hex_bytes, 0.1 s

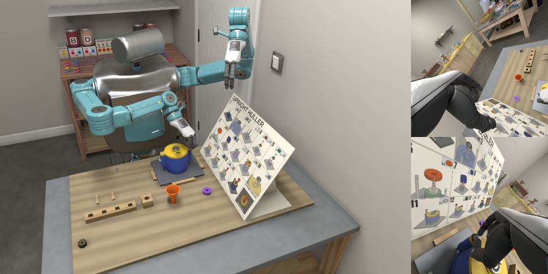R -64 761 1057, 5 100 -3, 67 -6 -74, 3, tips 17 33 107, 19 57 108, 6 45 65. L 94 432 1020, 0 100 0, 14 0 99, 68, tips 15 -5 124, 23 -88 126, 7 -88 125. Base. Camera 881, 1 55 83, 100 -1 0

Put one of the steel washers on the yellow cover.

80080080F800800800FF88008008008008008008008008008008008008008008004A5800800800800800800800800800800800800
